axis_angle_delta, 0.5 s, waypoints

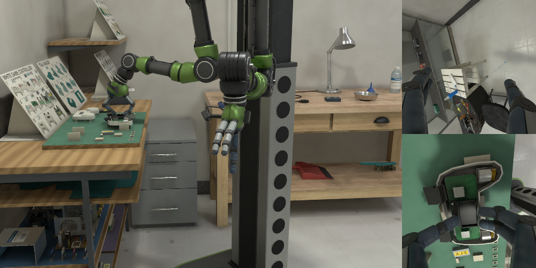R 303 -450 63, -3 2 -100, -89 45 3, 30, tips 0 -24 129, 12 23 131, -12 23 131. L 346 470 131, 43 40 -81, -60 -54 -59, 126, tips 0 75 145, 12 -74 147, -12 -74 147. Base. Camera 912 1348 474, -47 -84 -26, -87 49 -1

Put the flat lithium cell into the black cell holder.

right position: 0.0 0.0 2.0; rotation: -0.03 -0.01 1.00 0.2; gripper: 3.1; thumb: 0.0 0.0 0.0; index: 0.0 0.0 0.0; middle: 0.0 0.0 0.0
left position: 0.0 0.0 0.0
base: 0.0 0.0 0.0
